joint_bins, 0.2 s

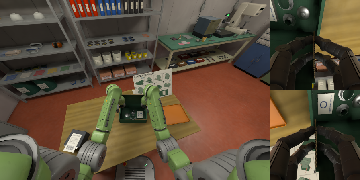R joints -17 -3 35 94 118 145 49, 509 -82 178, 26 1 -97, 1 100 2, 0, tips 18 -5 146, 18 8 145, -18 7 147, -18 -6 147. L joints -11 -32 84 59 37 -119 -35, 504 133 177, 25 1 -97, -9 100 -1, 0, tips 18 5 146, 18 -8 146, -18 -7 146, -18 6 146. Torso joints 798. Base. Camera 112 2 821, 65 1 -76, 2 -100 0

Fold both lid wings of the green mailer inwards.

120 114 105 164 150 85 173 0 128 128 128 128 128 128 128 128 128 128 128 128 121 98 115 168 101 167 124 0 128 128 128 128 128 128 128 128 128 128 128 128 128 128 128 128
